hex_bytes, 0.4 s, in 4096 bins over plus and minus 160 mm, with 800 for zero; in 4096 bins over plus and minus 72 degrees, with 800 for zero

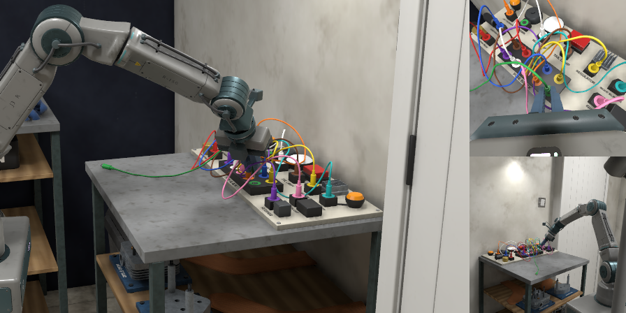R 50 532 1650, 24 81 53, 91 0 -41, 10. Base. Camera 606, 1 29 96, 100 -2 0

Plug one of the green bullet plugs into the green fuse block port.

78B8178AE8007F2800FFF800800800
